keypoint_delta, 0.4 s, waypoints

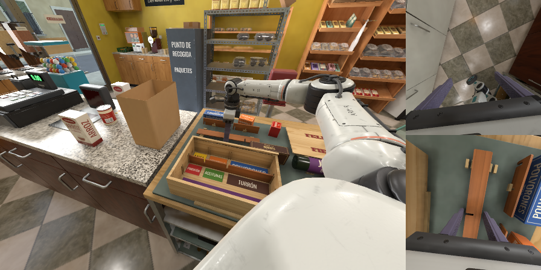R 128 445 562, 0 100 0, 28 0 96, 59. L -451 381 -272, 0 100 0, -18 0 98, 128. Base. Head -40 38. Camera 474, 0 62 79, 100 0 0

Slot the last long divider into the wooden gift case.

R501499500504500519493500481 L500500500 B500500500
